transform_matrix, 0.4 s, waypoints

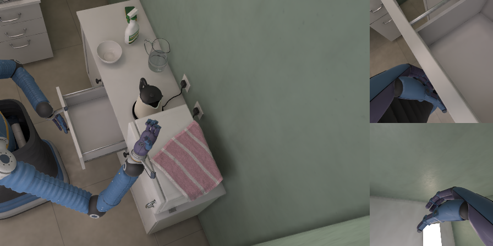R 612 -488 1484, -12 0 99, 84 53 10, 42, tips 15 13 144, 23 70 142, 6 70 142, -10 71 137. L 369 -8 665, 21 -61 -76, -6 -79 61, 43, tips 15 -7 144, 23 -61 142, 6 -69 142, -10 -60 138. Camera 307 -900 2775, 32 28 -91, 88 -44 17
right matrix: 0.530 0.839 -0.124 0.612 -0.845 0.534 0.001 -0.488 0.067 0.104 0.992 1.484; gripper: 0.042; thumb: 0.015 0.013 0.144; index: 0.023 0.070 0.142; middle: 0.006 0.070 0.142; ring: -0.010 0.071 0.137
left matrix: 0.975 -0.060 0.212 0.369 0.085 -0.787 -0.611 -0.008 0.204 0.614 -0.763 0.665; gripper: 0.043; thumb: 0.015 -0.007 0.144; index: 0.023 -0.061 0.142; middle: 0.006 -0.069 0.142; ring: -0.010 -0.060 0.138

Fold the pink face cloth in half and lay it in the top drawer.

right matrix: 0.633 0.774 -0.023 0.630 -0.760 0.616 -0.207 -0.526 -0.146 0.148 0.978 1.468; index: 0.023 0.071 0.142; ring: -0.010 0.070 0.137
left matrix: 0.981 -0.079 0.176 0.355 0.052 -0.770 -0.636 -0.002 0.186 0.633 -0.751 0.684; gripper: 0.052; thumb: 0.015 -0.006 0.144; index: 0.023 -0.074 0.142; middle: 0.006 -0.073 0.142; ring: -0.010 -0.073 0.138
